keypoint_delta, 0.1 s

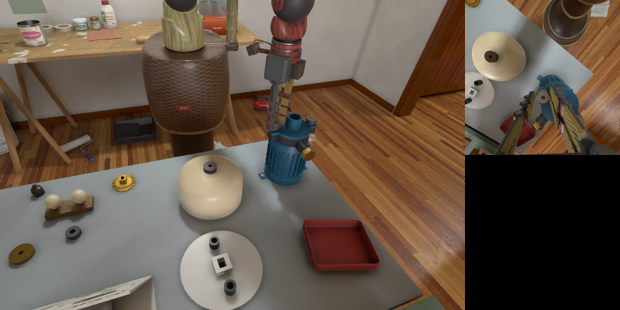R 123 377 597, 0 100 1, 52 -1 86, 33. Base. Camera 583, 2 64 76, 100 -3 0

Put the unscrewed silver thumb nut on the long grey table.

R502501499479499520517500480 B500500500
